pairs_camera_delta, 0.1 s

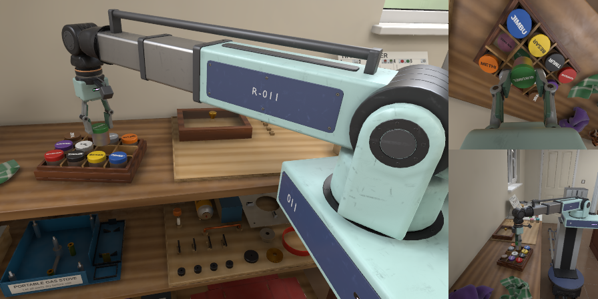R -346 -66 831, -4 87 49, -70 32 -63, 44. Base. Camera 487, 4 -87 -49

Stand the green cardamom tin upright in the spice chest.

position x=+0 y=+4 z=+3 rotation rx=+0.0 ry=-0.1 rz=+0.1 grip=-10 | base forward=+0 left=+0 turn_left=+0.0
